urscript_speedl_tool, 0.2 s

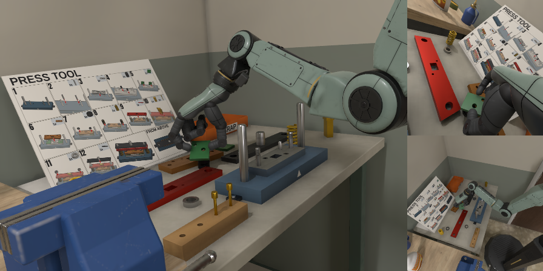R -29 257 881, 0 100 0, -99 0 12, 24, tips 23 27 129, 22 86 130, 8 54 76, -14 52 68. Base. Camera 306, -2 24 97, 100 8 0

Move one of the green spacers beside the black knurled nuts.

speedl(in_tool([-0.011, -0.015, 0.025, 0.00, 0.00, 0.00]), a=5)
rq_move(235)
set_thumb([0.000, 0.000, 0.000])
set_index([0.000, 0.000, 0.000])
set_middle([0.000, 0.000, 0.000])
set_ring([0.000, 0.000, 0.000])
set_base([0.000, 0.000, 0.00])
